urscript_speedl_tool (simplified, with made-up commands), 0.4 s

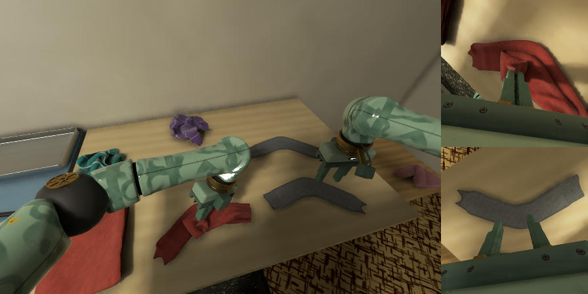R 303 437 315, 0 100 0, -100 0 -7, 42. L -51 494 233, -38 90 -22, 73 44 53, 3. Base. Head -15 45. Camera 1318, 0 71 71, 100 0 0

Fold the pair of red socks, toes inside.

right: speedl(in_tool([0.000, 0.000, 0.000, 0.00, 0.00, 0.00]), a=5)
right: rq_move(159)
left: speedl(in_tool([0.001, 0.019, 0.015, 0.09, 0.03, 0.04]), a=5)
left: rq_move(255)
set_base([0.000, 0.000, 0.000])
set_head([0.00, 0.00])
